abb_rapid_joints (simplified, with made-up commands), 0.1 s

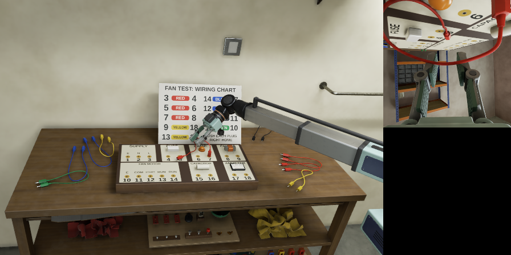R joints -38 87 202 233 54 -82 92, 663 710 118, -40 70 -59, -87 -50 0, 28. Torso joints 647. Base. Camera -572 987 884, 86 -18 -49, -15 -98 9
MoveAbsJ [-37.9,87.1,202.4,232.8,54.1,-81.8,92.3], v10, fine, tool0;
g_MoveTo 28.3;
Set_torso [646.9];
Set_base [0.0,0.0,0.0];

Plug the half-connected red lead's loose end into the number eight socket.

MoveAbsJ [-38.3,86.9,202.8,233.2,54.1,-81.4,92.4], v20, fine, tool0;
g_MoveTo 20.2;
Set_base [0.0,0.2,0.0];
